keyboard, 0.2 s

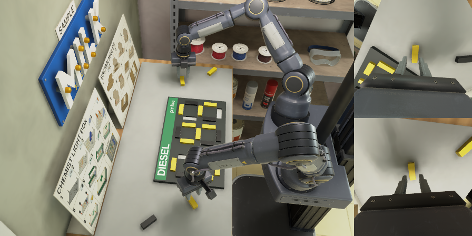R 36 1067 1146, 0 100 -3, 100 0 6, 32. L 64 1066 527, 0 100 0, -88 0 -47, 32. Base. Camera 2008, 0 77 64, 100 -1 0

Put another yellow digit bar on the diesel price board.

R> a1 f8 w2 i1 q1 L> a1 f9 s3 q2
